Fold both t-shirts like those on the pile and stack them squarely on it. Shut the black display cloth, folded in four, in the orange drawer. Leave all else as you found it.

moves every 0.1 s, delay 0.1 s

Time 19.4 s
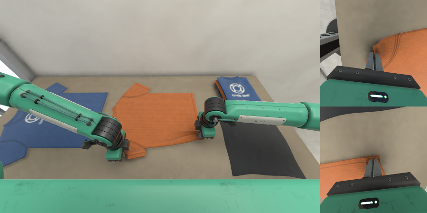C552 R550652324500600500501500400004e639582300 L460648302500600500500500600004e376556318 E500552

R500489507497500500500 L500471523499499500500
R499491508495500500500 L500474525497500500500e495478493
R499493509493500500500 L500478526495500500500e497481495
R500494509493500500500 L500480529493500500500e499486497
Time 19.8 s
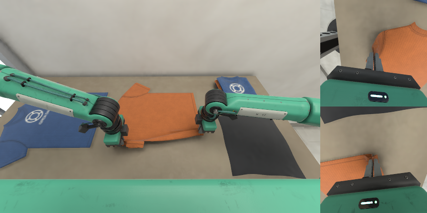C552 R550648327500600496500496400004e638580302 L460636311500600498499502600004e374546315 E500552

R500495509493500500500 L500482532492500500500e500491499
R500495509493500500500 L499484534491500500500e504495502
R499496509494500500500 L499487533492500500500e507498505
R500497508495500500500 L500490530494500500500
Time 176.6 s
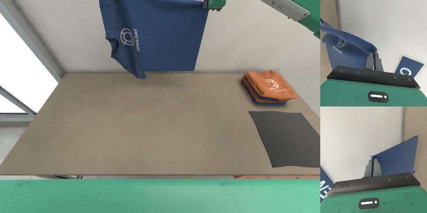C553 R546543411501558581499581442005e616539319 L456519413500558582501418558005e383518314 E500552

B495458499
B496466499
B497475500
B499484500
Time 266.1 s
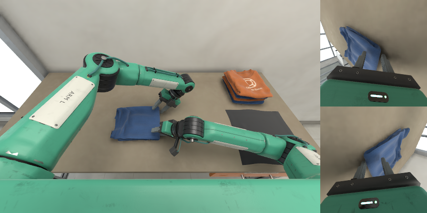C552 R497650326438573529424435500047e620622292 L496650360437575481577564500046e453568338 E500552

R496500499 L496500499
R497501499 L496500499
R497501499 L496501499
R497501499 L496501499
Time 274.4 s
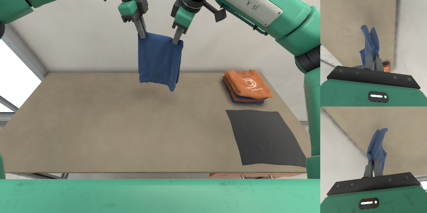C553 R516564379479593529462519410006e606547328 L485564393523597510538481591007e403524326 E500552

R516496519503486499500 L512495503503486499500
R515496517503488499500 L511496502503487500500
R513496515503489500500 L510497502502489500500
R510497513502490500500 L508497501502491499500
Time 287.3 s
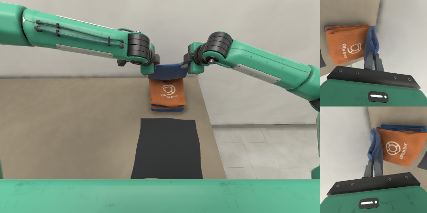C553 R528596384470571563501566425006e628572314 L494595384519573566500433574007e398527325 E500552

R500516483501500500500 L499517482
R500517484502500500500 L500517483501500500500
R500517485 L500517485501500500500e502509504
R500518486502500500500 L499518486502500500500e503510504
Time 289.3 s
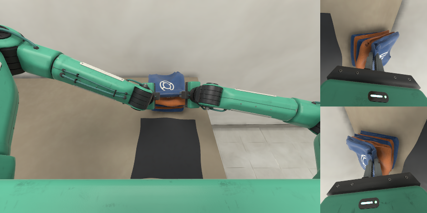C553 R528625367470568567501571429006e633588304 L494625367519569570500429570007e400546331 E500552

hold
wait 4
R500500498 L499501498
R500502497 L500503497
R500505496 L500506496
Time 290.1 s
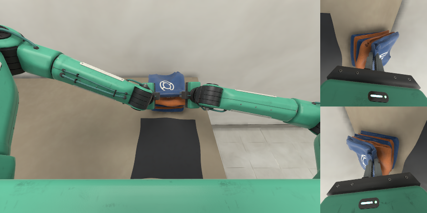C552 R528625367470568567501571429006e633588304 L494625367519569570500429570007e400546331 E500552

R500507496 L500507496500499500500
R500508495 L500508495
R500507495 L500508495
R500505496 L500506496
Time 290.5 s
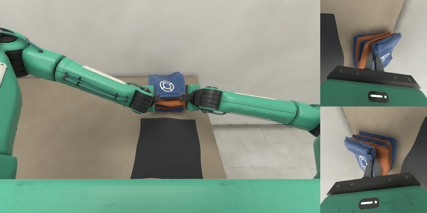C552 R528628366470568567501571429006e633590303 L494628366519569570499429571007e401548332 E500552

R500503497 L500504497
R499502498 L500502498
hold
hold
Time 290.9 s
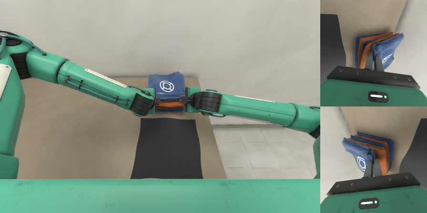C552 R529630365470568567501571429006e634591302 L495631365519569570499429571007e402550332 E500552

hold
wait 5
R500497500500500500510 L499498500500500500506
R500496501500500500513 L499496501500500500513
R500495502e499494503 L499495502
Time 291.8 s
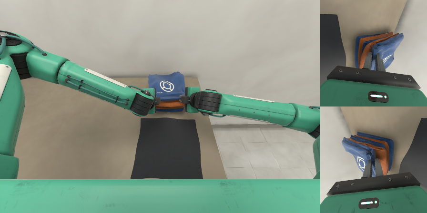C552 R528630365470568567501571429018e633591302 L494630365519569570499429571020e402550332 E500552

R499495502500500500507 L500495502500500500506
R499495502 L500496502
R499496502500500500506 L500496501500500500506
R500496502 L499496502
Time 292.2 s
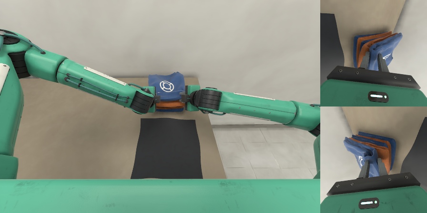C552 R528629367470568567501571429032e633589303 L495629366518569570499429571032e401549332 E500552

R500497501 L499496501
R500498498 L499498498
R499498495 L500499495
R499498490 L500499490
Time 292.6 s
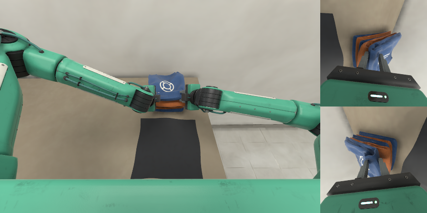C553 R529628367470568567501571429032e633589304 L494628366518569570499429571032e401549332 E500552

R500498486 L500498486e502497501
R500498486 L499498486e501498500
R500497488 L500497488e500500500
R499496489 L499496490e500498500
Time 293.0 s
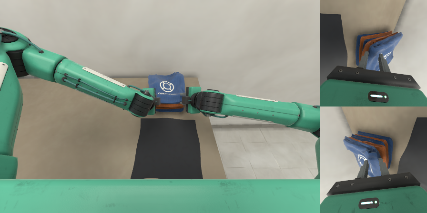C552 R528627362470568567501571429032e634589303 L494627362519569570499429571032e401547332 E500552

R500493491 L499493491e500495500
R500492491 L499492491
R501489492 L499489492
R501486493 L498486493
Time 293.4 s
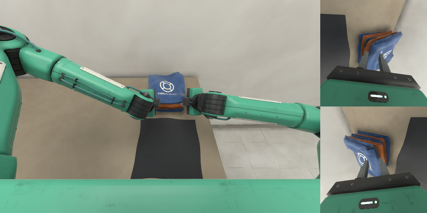C552 R529625358470568567501571429032e635589302 L494625358519569570499429571032e401547332 E500552

R501485494 L498485493
R501483495 L498483495
R501482496 L498483496
R501486498 L498486498
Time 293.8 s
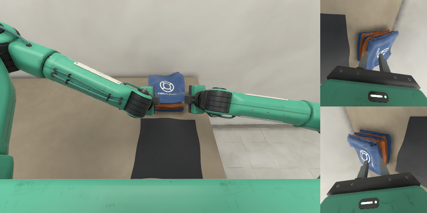C552 R529619356470568567501571429032e636586302 L494619356519569570499429571032e400543331 E500552

R500491499 L498490499
R500495499
hold
hold
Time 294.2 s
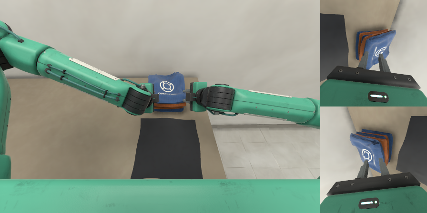C552 R530615356470568567501571429032e637584302 L493616356518569570499429571032e399540329 E500552

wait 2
R499499500 L500499500 B499500500
R499499501 L499499501 B498500500
R499499502 L499499502 B497500500
R499499503 L499499503 B496499500
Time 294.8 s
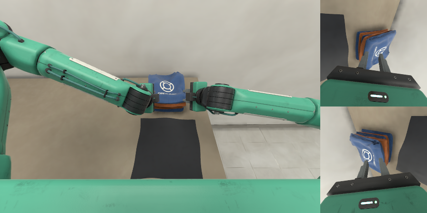C553 R530615357470568567501571429032e637584302 L493616356518569570499429571032e399540329 E500552

R499499504 L499499504 B495499500
R499499505 L499499505 B494499500
R499499505 L499499505 B493499500
R498499506 L498499506e500497499 B492499500
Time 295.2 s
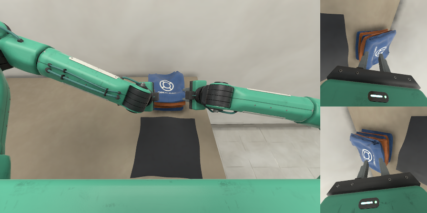C552 R530615359470568567500571429032e636584303 L493616358518569570499429571032e398541329 E500552

R499499507 L499499507 B491499500
R499499509 L499499509 B491499500
R499499510 L498499510 B490499500
R498499510e497496505 L498499510 B489499500
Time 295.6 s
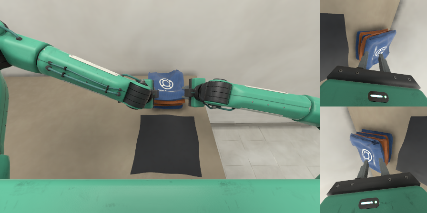C552 R529615362470568567501570429032e635584304 L493616362518569570499429571032e398539329 E500552

R498499511 L498499511 B488499500
R498498511 L498499511 B487499501
R498499512 L498499512 B486499501
R498499512 L499499513 B486498500
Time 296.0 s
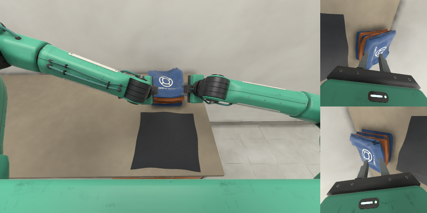C553 R529615367470568567501570429032e634583305 L492615367518569570499429571032e397540328 E500552

R499499513 L499499513 B486498500
R499499514 L499499514 B485498500
R498499515 L498499514e501498500 B484499500
R497499515 L497499515 B483499500
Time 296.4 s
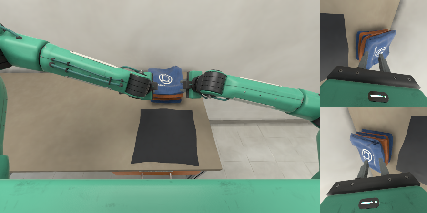C553 R528615373470568567501570429032e632583307 L492616373518569570499429571032e396540328 E500552

R498498515 L498499515 B483498500
R498499516 L498500516 B483498500
R499499516 L499499516 B483498501
R498499516 L498499516 B483498501
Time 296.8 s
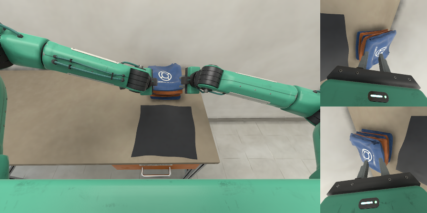C552 R528615380470568567501570429032e630583310 L491616380518569570499429571032e397540328 E500552

R497498516 L497499516 B483498500
R498498516 L498498516 B482498500
R498499516 L498499517e503497501 B482498500
R498499515 L498499516e503497501 B482498500
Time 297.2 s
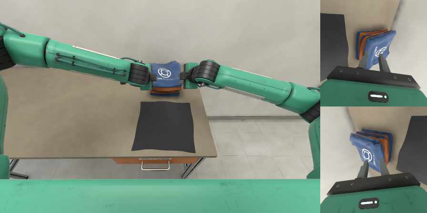C553 R527615387470568567501570429032e627582312 L491616387518569570499429571032e397540328 E500552

R499499517 L498499516e504501502 B482498500
R498499517 L498499516 B482498501
R497498516 L498498516 B483498501
R498498515 L498499516 B483499500
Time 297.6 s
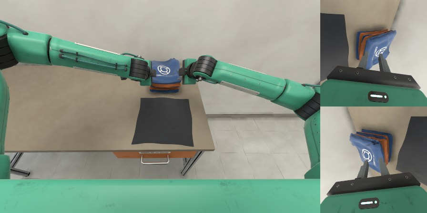C553 R526615395470568567501570429032e624582315 L490616395518569570499429571032e399540329 E500552

R499498516e492496507 L499499516500501500500 B483499500
R498499515e492496507 L499499515 B483498500
R498499515 L498499515 B484498500
R499500513500501500500 L498499514 B485498500
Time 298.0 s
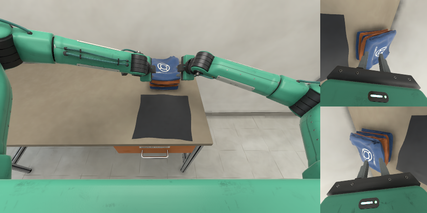C553 R526615402470568567501571429032e622581317 L489616402519569569500429571032e400540330 E500552

R499499514 L498499514 B485498500
R497499514 L498499513 B485498500
R499498513 L499498512 B485499500
R499498511 L499498512 B486499501
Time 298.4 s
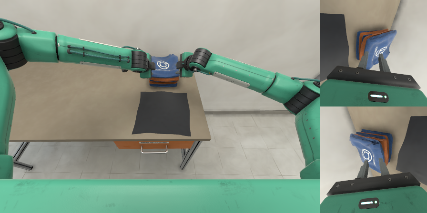C553 R525616408471568567500570429032e618581319 L489616408519570569500429571032e401541330 E500552

R498498511 L498499511e508500503 B487499501
R498499511 L498500511 B488499500
R499499510 L499499511 B489499500
R499499509 L499499509 B490499500
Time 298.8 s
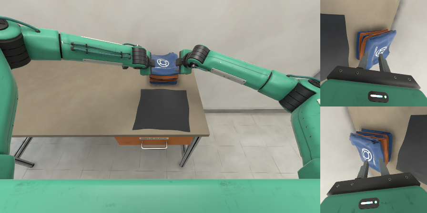C553 R525615413471568567500570429032e615580321 L488616413519569569500429571032e404541331 E500552

R499499508 L499499508 B490499500
R499499507 L498499507 B491499500
R499498506 L499499506 B492499500
R499499506 L499499506 B493499500
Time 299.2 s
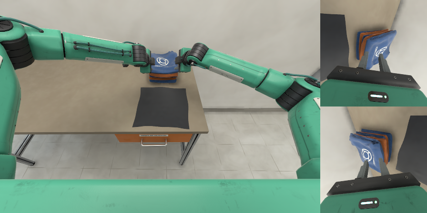C553 R525615417471568567500570429032e613580323 L488616417519569569500429571032e405542332 E500552

R500500505 L499499505 B494499500
R499499504 L499498503 B495499500
R499498503 L500499502 B496500500
L499499502 B497500500
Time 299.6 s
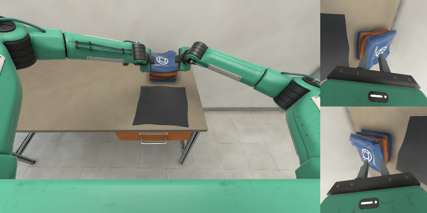C553 R524615420471568567500570429032e612580324 L488616420519569569500429571032e406542332 E500552

R499499500
R499499500 L499499500
hold
hold
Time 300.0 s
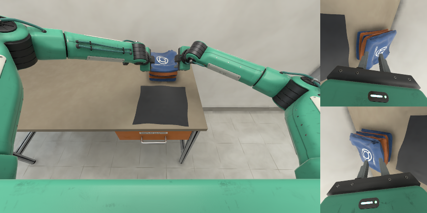C553 R524615421471568567500570429032e611580324 L488616421519569570500429571032e406542332 E500552

hold
R501499497499501500500 L498499497499499500500
R503500496497502500500 L497500496497498499500
R505502494495503500500 L496502495495496499500
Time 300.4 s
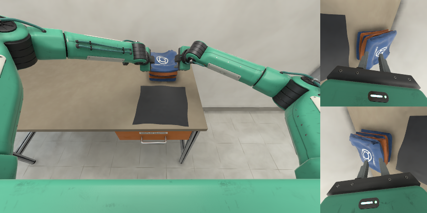C553 R524615420471569567499570428032e611580324 L487616420518570569499430572032e406542332 E500552

R506503492493504500500 L494502494493495498500
R508504490491506500500 L493504492491493498500
R509505489489507500500 L491505490490492498500
R510508488487508500500 L490508489488491497500
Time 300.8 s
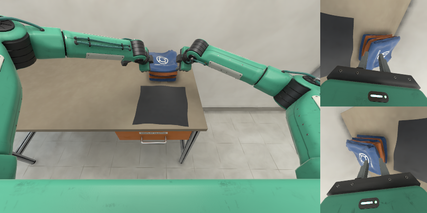C553 R527617417476576561494561421032e612579324 L485618418515577562491439578032e406542332 E500552

R511509487486509500500 L489509490486489497500
R511511487485510500500 L490511490485489497500
R511512488485510501500 L491511490485489497500e505508503
R510513489485510501500 L491512490485489496500e505508503
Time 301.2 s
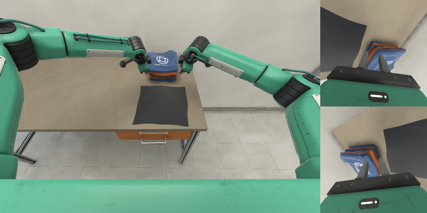C553 R532622412483587546482544412032e611578324 L480622414510588547476456587032e406543332 E500552

R508513490485509500500 L493512491485489496500
R506513492485509500500 L493513492485489497500
R505513494485509500500 L493514494486489497500
R505515496488509499500 L494515496488490499500
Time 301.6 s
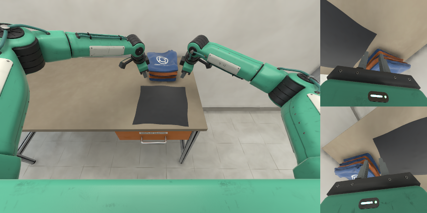C553 R535628409487595529469524408032e608578326 L477628411509595529460477589032e407547333 E500552

R504515497491509498500 L494515497491491501500
R504516497492509497500 L495516498492491502500
R505517497492509497500 L494517499493491502500
R503520498492508497500 L495519499493491501500
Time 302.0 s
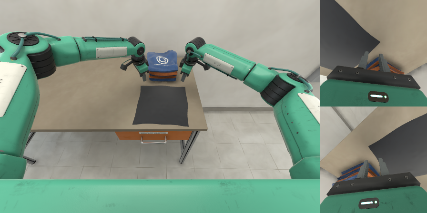C553 R537635408493598516458512410032e603580328 L475635411505599516448489585032e411552335 E500552

R503521499492508497500 L495520500493491501500
R502520499493507497500 L496520500493492501500e520518506
R502518500494507497500 L497518501494493502500e522516505
R501514500496505498500 L498514501495495502500e519516503
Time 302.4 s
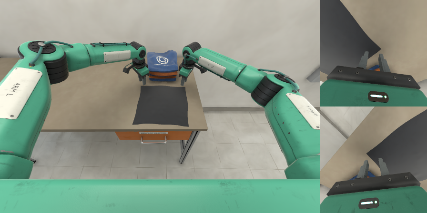C553 R539644408498600506448504414032e597582330 L473644411502600506438497578032e417559336 E500552

R501511500497504499500 L499511500496496501500e517514503
R501508500497503499500 L499509500498497500500
R500506500498503499500 L499506500499498500500
R499502499 L499502500499498500500
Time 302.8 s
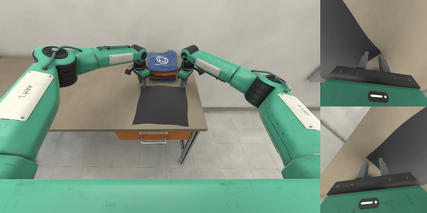C553 R539648408500600500443500418032e592584331 L473649412500600501434500575032e422563337 E500552

hold
hold
hold
R500502499 L499503498
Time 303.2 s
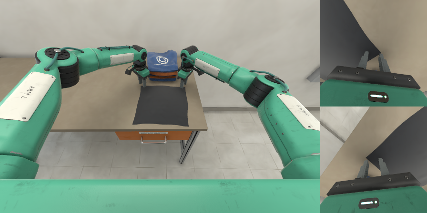C553 R539649408500600500443500418032e591584331 L473649412500600500433500574032e423564338 E500552

R500505499 L499506499
R500508499 L500508499500501501500
R500508499 L501508499
R501508498 L500508499
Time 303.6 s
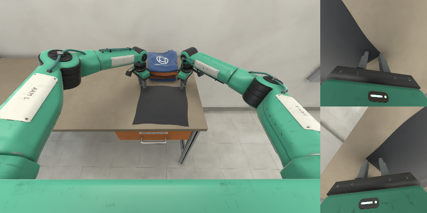C553 R539652408500600500443500418032e591585331 L473652412500600500433500575032e424566338 E500552

R501507498 L499506499
L500503498
R500500499
hold
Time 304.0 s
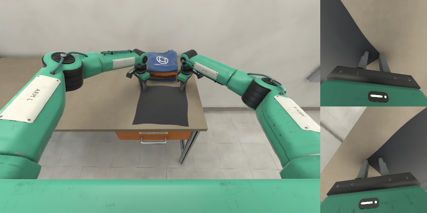C553 R539654408500600500443500418032e590587331 L473654412499600500433500575032e425568338 E500552

L499499499
R500499499
R500501499 L500501499
R500504499 L500504499
R500505499 L500505499
R500505499 L499506498
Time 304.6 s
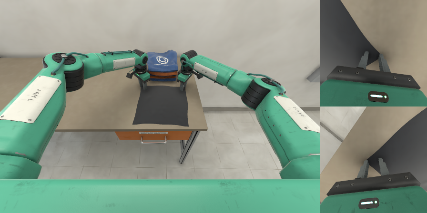C553 R539655408500600500443500418032e590587331 L473655412499600500433500575032e425568338 E500552

R499504499 L499505498
R499504499 L499504498500500500500
L499503499
hold
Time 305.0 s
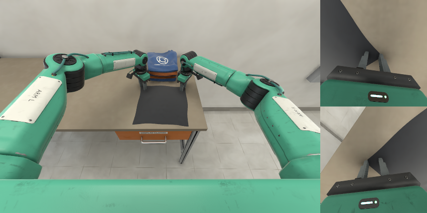C552 R539656409500600500443500418032e590588332 L473655413500600501433499574032e425569338 E500552

R500503499
R500503499500500500497 L499503498500500500497
R499503498 L500502498
R499502498500500500497 L500502498500500500496
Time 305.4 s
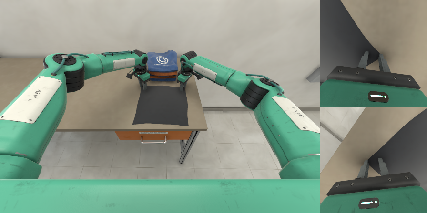C552 R539656409500600500443500418029e589588332 L473655413500600501433499574030e425569338 E500552

R499502497 L500502497
R499502497500500500497 L500502497500500500497
R499503497
R499503497500500500497 L500502497499500500497
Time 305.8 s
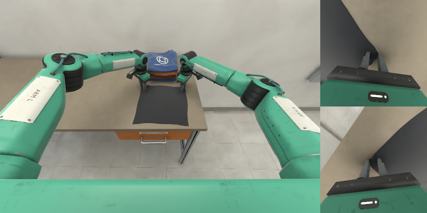C553 R539656408500600500443500418024e590588331 L473655412500600501433499574024e424568338 E500552

L501502497
R500502497499500500497 L501503497500500501497
R499502496 L501502496
R499503497500500500496 L501502496500500500497
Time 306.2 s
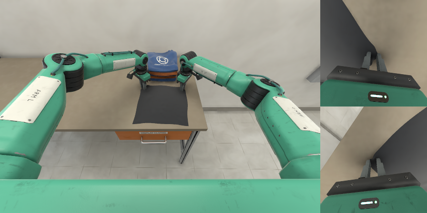C552 R539656408500600500443500418019e590588331 L473655412500600501433499574019e425568338 E500552

R499503497
R499503497500500500497 L500503497499500500497
R499503497 L501503497
R499503496500500500494 L501503497500500500494
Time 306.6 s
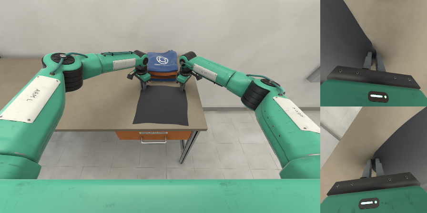C552 R538656407500600500443500418013e590588331 L474655411500600501433499574013e424568338 E500552

R499503495500500500494 L502502495500500500494
R499503495 L502503495
R499503496 L502503495499501500495
L501502496
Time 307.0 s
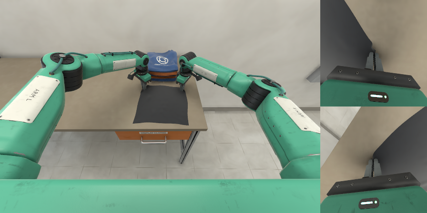C553 R538656406500600501443500418004e591588331 L475655410500600501433499574005e424568338 E500552

R500503497499500500500 L500502498500500500500
L500503498
hold
hold
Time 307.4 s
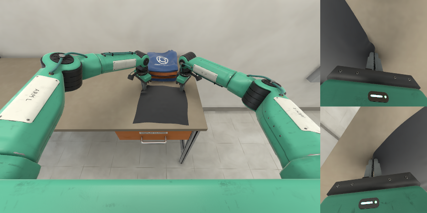C553 R537656406500600500443500418004e591588331 L475655410500600501433499574002e424568338 E500552

hold
R500500498500499500500 L500500498500501500500
R500497498501498500500 L500497498500503500500
R500492498502496500495 L500493497501504500500
R499487497502495500500 L500488497502505500500
R499482496503494500500 L499484496503507500500
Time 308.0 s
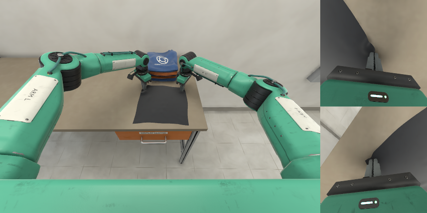C553 R537655405500600501445501416000e593587330 L475654409500600501436499577002e422567337 E500552

R500484496503495500500 L499485496503506500500
hold
L500498499500501500500
hold
